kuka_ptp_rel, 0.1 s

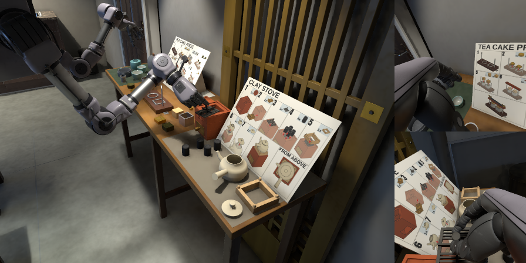R joints 18 7 99 -43 -95 119, 526 -457 190, 63 -29 -72, -45 -89 -3, 1, tips 14 34 124, 21 57 125, 5 45 63, -12 42 56, -28 40 51. L joints 39 -14 100 -22 -90 35, 645 210 295, 30 -24 -92, -82 -56 -12, 96, tips 15 12 123, 26 -105 124, 5 -106 125, -16 -106 122, -40 -102 103. Torso joints 778. Base. Camera -120 -1111 646, 57 62 -54, 73 -68 0

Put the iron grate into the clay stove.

R: PTP_REL {A1 2.29, A2 -1.83, A3 -4.31, A4 -2.14, A5 1.67, A6 1.41}
R: GRIP(0.0)
